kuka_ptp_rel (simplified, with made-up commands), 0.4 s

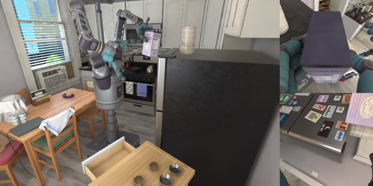R joints 40 -4 -11 114 52 77 -130, 516 -416 1551, 60 67 -43, 21 39 90, 202, tips 0 -150 209, 37 148 215, 0 148 215, -37 148 215. L joints -41 -4 -7 123 4 12 76, 585 -147 1679, 60 -64 -47, -67 -73 14, 69, tips 0 50 232, 37 -48 235, 0 -48 235, -37 -48 235. Torso joints 339. Camera 1008 -1463 1769, -34 85 -39, 93 37 -1

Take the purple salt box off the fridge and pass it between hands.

R: PTP_REL {A1 0.98, A2 -0.38, A3 -1.71, A4 4.83, A5 5.79, A6 0.81, A7 -3.69}
L: PTP_REL {A1 2.15, A2 5.85, A3 4.80, A4 2.23, A5 12.84, A6 -7.73, A7 -11.29}
L: GRIP(54.7)
